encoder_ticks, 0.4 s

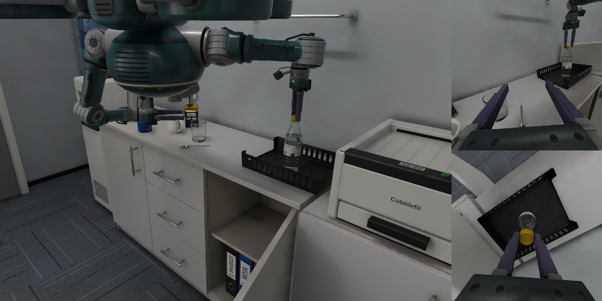R joints 64 86 -69 103 87 -86 80, 280 -394 1021, 0 0 -100, 89 46 0, 31. L joints -9 22 -2 88 115 -59 78, 332 96 969, 49 -87 -7, -87 -49 0, 80. Torso joints 657. Camera -889 -497 1357, 88 28 -38, 30 -95 0
2779,3021,1261,3223,3036,1072,2960,31,1941,2300,2025,3049,3353,1374,2939,80,657

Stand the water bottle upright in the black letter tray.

2774,3018,1258,3221,3033,1079,2962,25,1941,2300,2025,3048,3353,1374,2938,80,658
